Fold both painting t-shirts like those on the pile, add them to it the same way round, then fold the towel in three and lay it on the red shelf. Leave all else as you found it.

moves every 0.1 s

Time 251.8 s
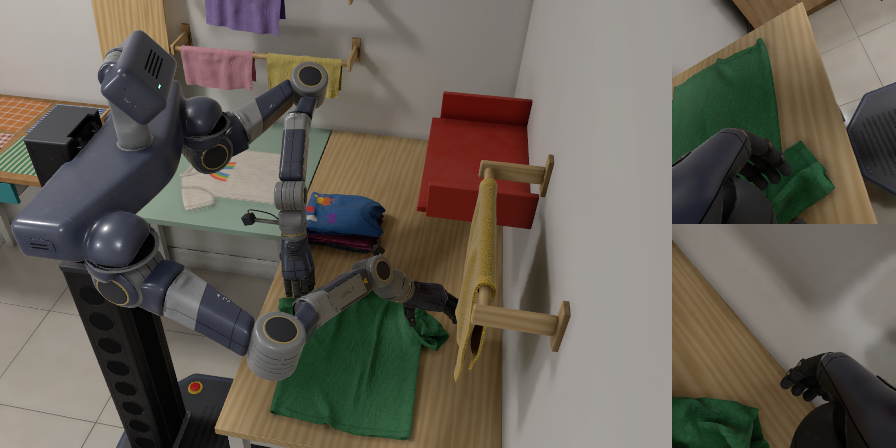C540 R557775490519598504597481517073t515503625i521590626m504591625r488591622l472597606e476716421 L473777520495595530486469594044t515483624i521423626m504424625r488423621l472421610e484684598

R498501501499501502500t500510500i500489500m500488500r500488500l500493503 L496503497
R498501501499501502500t500511500i500489500m500488500r500488500l500489502 L497503496
R499501501500501502500t500510500i500489500m500488500r500488500l500488501 L497503496
R499501501500501502500t500510500i500488500m500488500r500488500l500488500 L496504496
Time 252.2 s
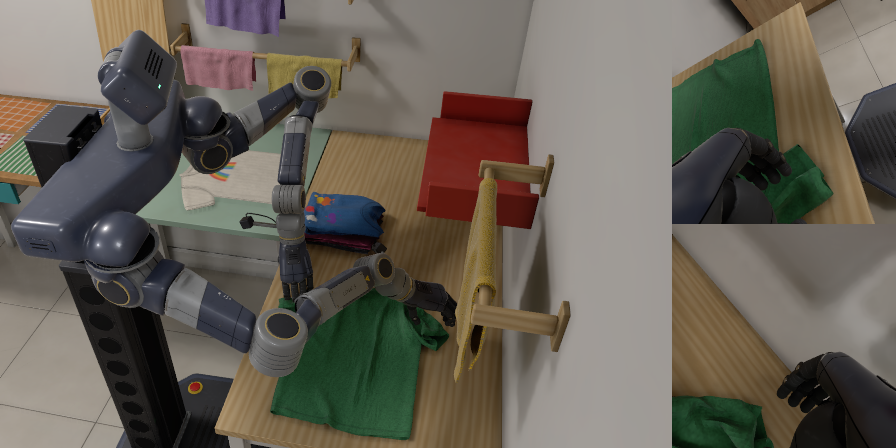C540 R557776491516599503598484515047t515515625i521577626m504576625r488577622l472582609e476716423 L472778518495595530486469594044t515483624i521423626m504424625r488423621l472421610e485686596

R498502501500502502500t500509500i500494500m500495500r500495500l500488500e503498506 L496504496
R498502501500502502500t500508500i500494500m500495500r500495500l500494500e503497506 L496505497
R498503501499501502500t501506499i500494499l500495500 L496506497
R498503501499502503500t500502500i500498500 L497506497
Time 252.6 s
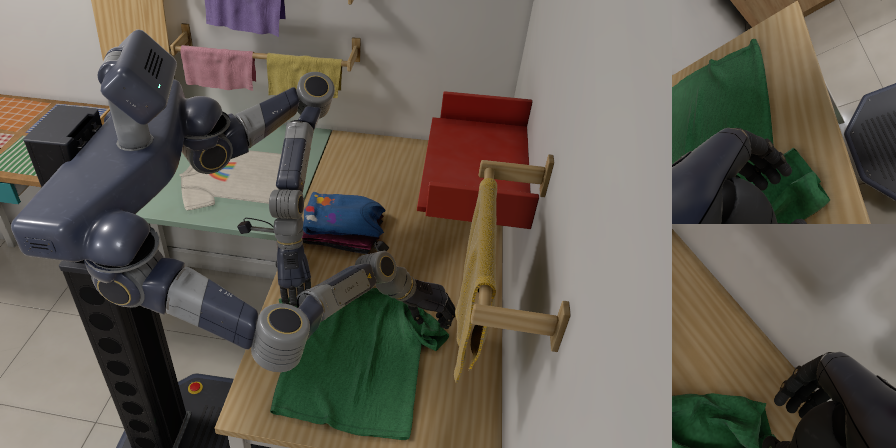C540 R557777492512599501598488513030t515524624i521568625m504570625r488570622l472573609e477715425 L471781517495595530486469594044t515483624i521423626m504424625r488423621l472421610e487689594

R498504501500502503500t501508498i500496499m500498499l500498500 L497506498
R499504501500502503500t500499500i500501500m500499500 L497506498e503504496
R499505501499502503500t500499500 L497507499
R499505500499502503500m500501501 L498507499
